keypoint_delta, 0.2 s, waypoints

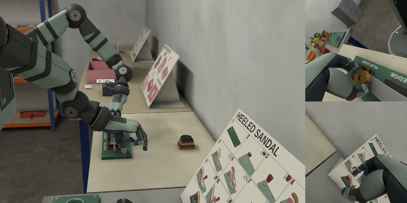R -40 392 798, 33 95 2, 94 -33 12, 20, tips 12 17 104, 13 62 105, 5 36 62, -9 34 56. L -142 475 1180, 1 100 0, 25 0 97, 26, tips 15 -20 104, 20 -59 105, 5 -57 104, -9 -36 47. Base. Camera 553, 0 31 95, 100 -1 0

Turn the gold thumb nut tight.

R500500499505499501496502500t499500500i500499500m500500500r500500500 L499500498507500479489500521t500480494i500509498m500506498r500501500 B500500500
